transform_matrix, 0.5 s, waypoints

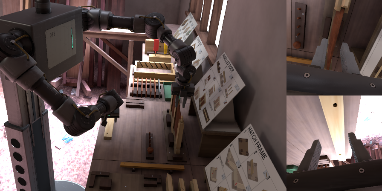R 283 180 94, -17 48 -86, -91 -41 -5, 53. L 638 268 245, -2 7 -100, 94 35 0, 26. Base. Camera 878 -1045 1015, -28 83 -49, 93 36 7
right matrix: 0.381 -0.909 -0.168 0.283 -0.774 -0.413 0.480 0.180 -0.506 -0.053 -0.861 0.094; gripper: 0.053
left matrix: -0.352 0.936 -0.024 0.638 0.933 0.352 0.074 0.268 0.078 0.004 -0.997 0.245; gripper: 0.026
base: 0.000 0.000 0.000

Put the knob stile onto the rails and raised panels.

right matrix: 0.310 -0.934 -0.177 0.270 -0.812 -0.357 0.462 0.204 -0.495 0.001 -0.869 0.019
left matrix: -0.351 0.936 -0.024 0.639 0.933 0.352 0.075 0.267 0.078 0.004 -0.997 0.245
